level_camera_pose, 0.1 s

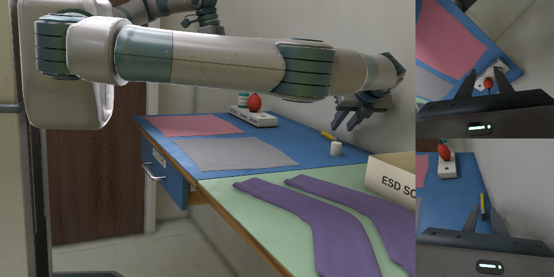R 392 261 1143, -4 66 75, 100 0 6, 34. L 48 179 1423, 25 97 -8, 29 0 96, 52. Base. Camera 1139, 1 27 96, 100 -6 0
R598565536496566575600500506034 L512545606525597492529500596052 B500500500

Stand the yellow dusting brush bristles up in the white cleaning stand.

R598568537496566575600500506034
